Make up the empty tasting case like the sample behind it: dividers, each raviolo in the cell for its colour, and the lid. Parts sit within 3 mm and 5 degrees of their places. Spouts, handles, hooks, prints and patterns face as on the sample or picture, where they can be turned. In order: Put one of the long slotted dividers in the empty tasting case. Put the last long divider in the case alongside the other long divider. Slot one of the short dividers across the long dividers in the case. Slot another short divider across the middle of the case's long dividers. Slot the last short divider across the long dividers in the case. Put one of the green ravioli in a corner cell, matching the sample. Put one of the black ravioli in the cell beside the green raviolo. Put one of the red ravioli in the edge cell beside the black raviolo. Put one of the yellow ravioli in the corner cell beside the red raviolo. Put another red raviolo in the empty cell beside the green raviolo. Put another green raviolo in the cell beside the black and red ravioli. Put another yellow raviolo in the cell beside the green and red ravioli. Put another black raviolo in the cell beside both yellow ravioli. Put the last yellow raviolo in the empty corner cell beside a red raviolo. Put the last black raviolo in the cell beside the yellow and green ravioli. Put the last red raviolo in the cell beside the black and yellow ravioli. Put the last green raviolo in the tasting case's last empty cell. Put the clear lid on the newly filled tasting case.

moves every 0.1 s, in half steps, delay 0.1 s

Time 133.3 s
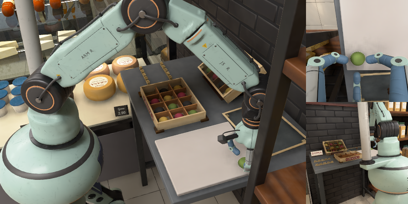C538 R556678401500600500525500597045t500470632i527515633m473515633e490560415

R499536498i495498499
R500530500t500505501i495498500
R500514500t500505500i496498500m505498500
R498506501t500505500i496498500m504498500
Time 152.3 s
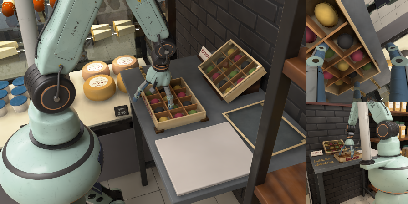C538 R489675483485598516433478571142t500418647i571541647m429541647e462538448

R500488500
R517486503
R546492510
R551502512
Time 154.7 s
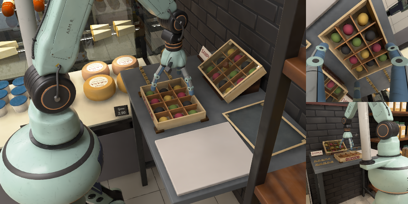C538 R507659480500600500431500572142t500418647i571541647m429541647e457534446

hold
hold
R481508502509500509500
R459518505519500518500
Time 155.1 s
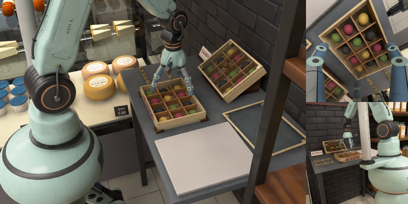C538 R507659481499600501431499572142t500418647i571541647m429541647e457534446

R438526508522500521500
R423534510520500520500
R436546509512500512500
R463552505
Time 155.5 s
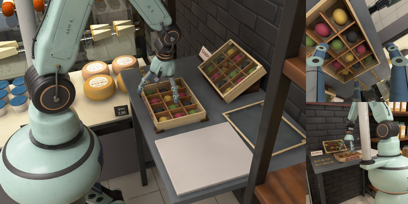C538 R492666483485598515433479571142t500418647i571541647m429541647e457534445

R484544503
R496532502
R501518502
hold
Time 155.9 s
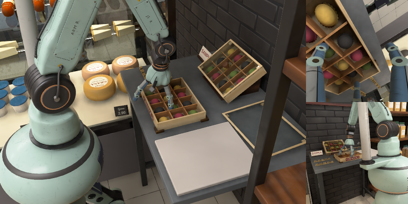C538 R489674483485598516433478571142t500418647i571541647m429541647e462538448

R501500502
R502500504
hold
R500498500
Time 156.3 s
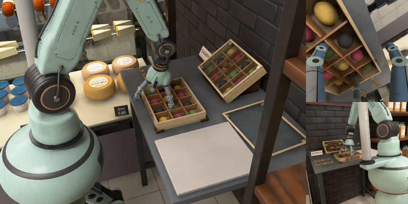C538 R489675484485598516433478571142t500418647i571541647m429541647e463538449

R500494500
R500486500
R500474500
R499464498
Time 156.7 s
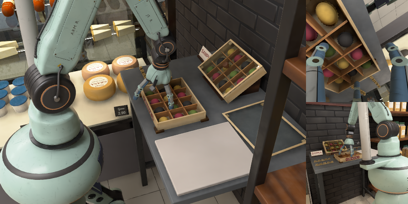C538 R489672484485598516433478571142t500418647i571541647m429541647e462538448

R500462489493500499500
R499464474483498497500
R497478449473498494500
R496492425468500492500
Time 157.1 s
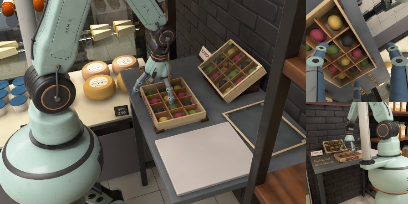C538 R489665479487599507432485572142t500418647i571541647m429541647e456533445

R497500418465498491500
R498502420465498491500
R497510434473498494500
R496516451483500497500
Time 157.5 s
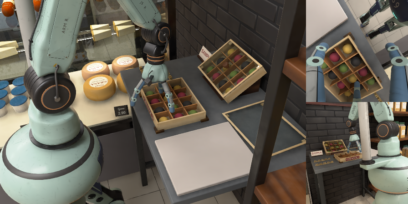C538 R488665462493598484431507572142t500418647i571541647m429541647e452532443

R499520472
R500520491
R500514500
hold
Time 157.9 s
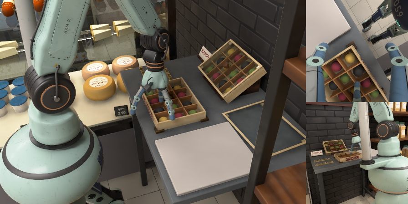C538 R488669456493598479431511572142t500418647i571541647m429541647e455533444

hold
hold
R500508500
R500514500
R502518499
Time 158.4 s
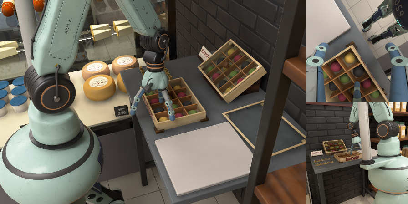C538 R488670457494598479431511572142t500418647i571541647m429541647e456533444

R502518499
R500514500
R500510500
R499506498
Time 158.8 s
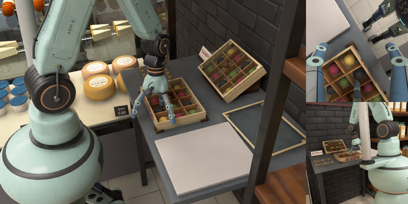C538 R488673456494598479431511571142t500418647i571541647m429541647e459535446

R498502495
R495500493
R496500495
hold
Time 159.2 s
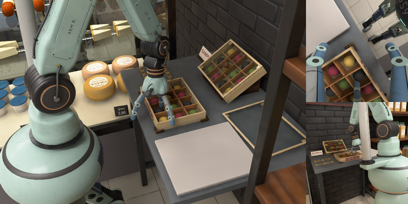C538 R488674456494598479431511572142t500418647i571541647m429541647e459535446

R499498498498498501500
R500494500
R500488500500500500500
R500476500
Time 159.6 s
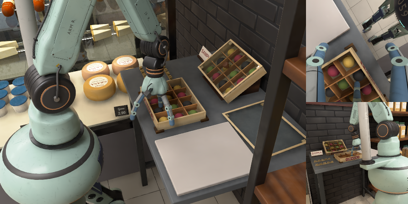C538 R488673455494597478430511571142t500418647i571541647m429541647e458535446

R499466503
R496470526
R490482551
R488494567
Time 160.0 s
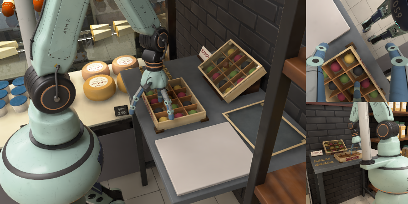C538 R487667457494597479431511571142t500418647i571541647m429541647e454532444

R490502566
R493512544
R495520519
R500514504
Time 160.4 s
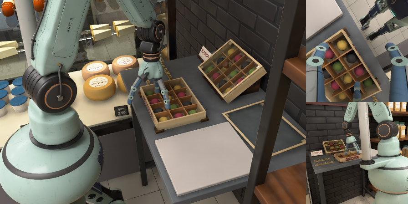C538 R485668470494597478430512571142t500418647i571541647m429541647e454534450

hold
R500500500
hold
hold
R499506498
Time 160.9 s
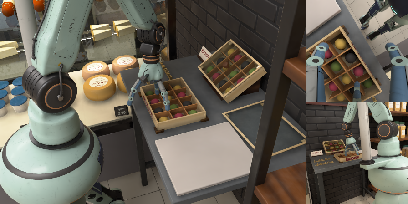C538 R485669471494597478431511571142t500418647i571541647m429541647e455535451

R497514499
R497518499
R500518500
R499514498
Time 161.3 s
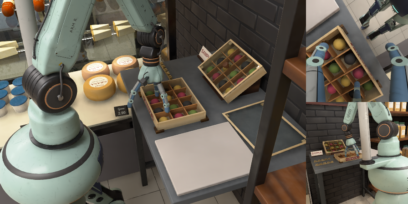C538 R484672471493597478431511571142t500418647i571541647m429541647e457536452

R500510500
R499504498
R498500496
R498500496
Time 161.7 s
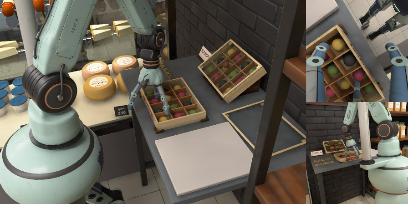C538 R484674470493597478431511571142t500418647i571541647m429541647e458537453

R498500496
hold
hold
R500494500
R500486500
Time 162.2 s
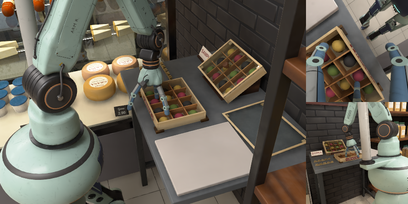C538 R484674470494597478431511571142t500418647i571541647m429541647e458537453

R500474500
R496468502
R484472514
R470482531
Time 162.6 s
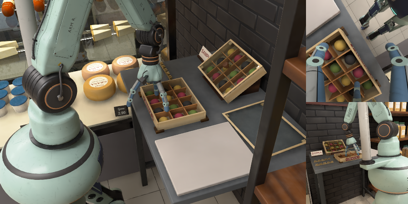C538 R484669470494597478431511571142t500418647i571541647m429541647e455535450

R456492548
R450502555
R459516542
R476528524
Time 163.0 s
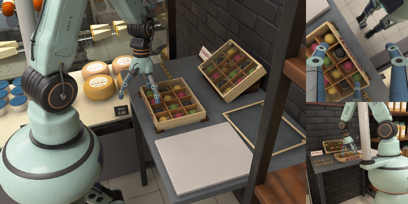C538 R475667479494597478431512571142t500418647i571541647m429541647e450534453

R490530511
R497524503
R500520500
R502514499
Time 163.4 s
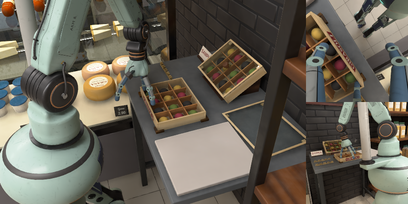C538 R472673482494597478430511571142t500418647i571541647m429541647e452537458

R502508499
R504502498
R505500498
hold
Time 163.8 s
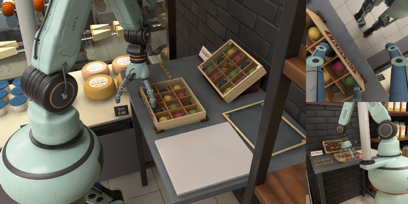C538 R472675482493597478431511571142t500418647i571541647m429541647e454538460

R502500499
hold
R500494500
R500486500
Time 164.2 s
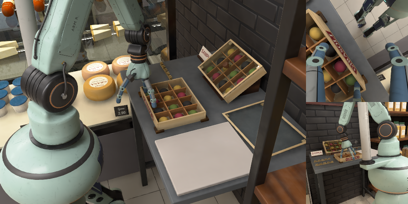C538 R473674482493597478431511571142t500418647i571541647m429541647e454538459

R500474500
R504466498
R516466491
R531474482
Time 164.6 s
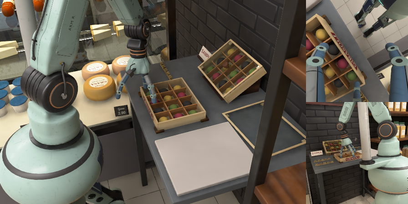C538 R473668481494597478431511571142t500418647i571541647m429541647e451535456

R551486471
R565496465
R563502465
R551506471
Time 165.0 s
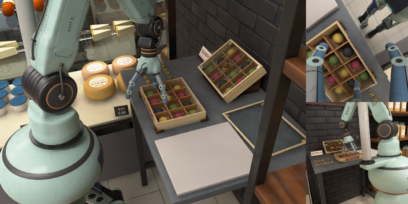C538 R485666475493597479431511571142t500418647i571541647m429541647e453534452

R528514483
R511518495
hold
R500504500
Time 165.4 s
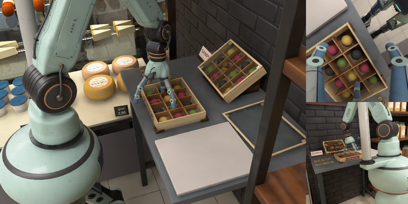C538 R491669472493597478431511571142t500418647i571541647m429541647e458536451

hold
hold
R500506500
R500514500
R500520500
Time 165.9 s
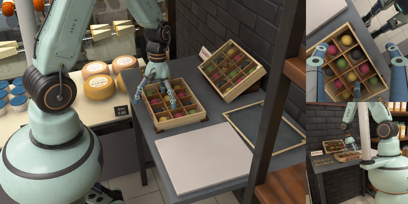C538 R491669472494597478430511571142t500418647i571541647m429541647e458537452

R500520500
R498516501
R500510500
R504504498
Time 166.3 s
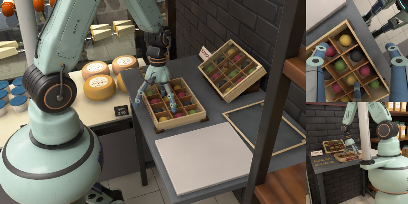C538 R490674472493597478431511571142t500418647i571541647m429541647e460539454

R505502498
R505500498
R505500498
hold
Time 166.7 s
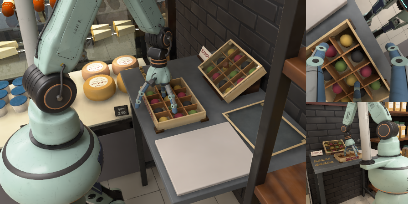C538 R491674472493597478430511571142t500418647i571541647m429541647e461539454

R500498500
R500492500
R503486501
R513486505
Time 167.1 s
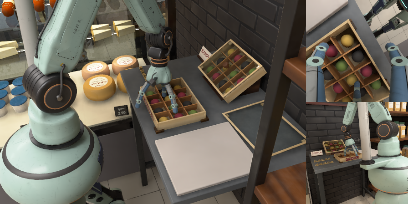C538 R492673472493597478430511571142t500418647i571541647m429541647e461539453

R525492511
R532498512
R529504511
R518512507
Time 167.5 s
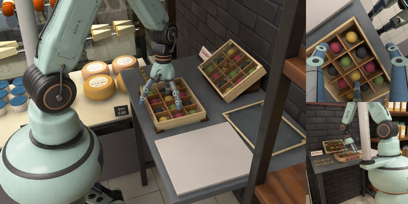C538 R496671473493597478430511571142t500418647i571541647m429541647e462540454

R506514504
R500512500
hold
R499502498
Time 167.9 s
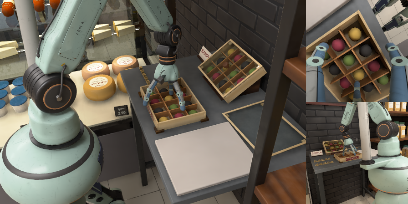C538 R499674474493597478430511571142t500418647i571541647m429541647e464542455

R498500496
R497500497
R497500497
hold
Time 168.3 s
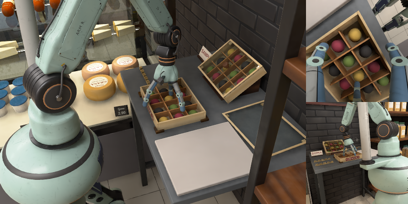C538 R498674474494597478431511571142t500418647i571541647m429541647e464542455

hold
R500494500
R500488500
R500476500
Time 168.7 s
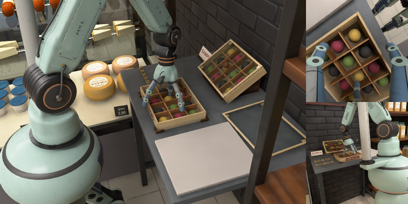C538 R498674474494597478431511571142t500418647i571541647m429541647e464541455

R503466501
R516470506
R529484511
R532508512
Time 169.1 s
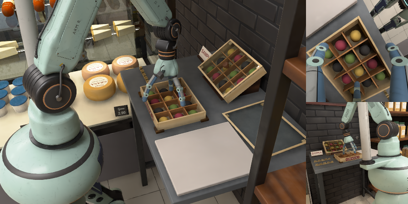C538 R499668474494597479430511571142t500418647i571541647m429541647e461539453

R521528508
R511530504
R503522501
R499516498
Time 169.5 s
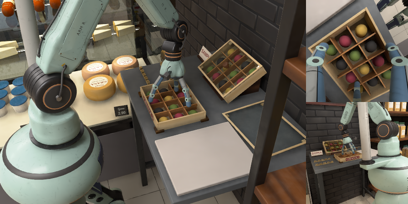C538 R504672476493597478430511571142t500418647i571541647m429541647e466543455

R500514500
R502508499
R504502498
R504500498
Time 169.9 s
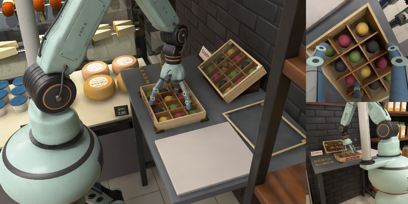C538 R504675476493597478430511571142t500418647i571541647m429541647e467544456

R504500498
hold
hold
R500494500
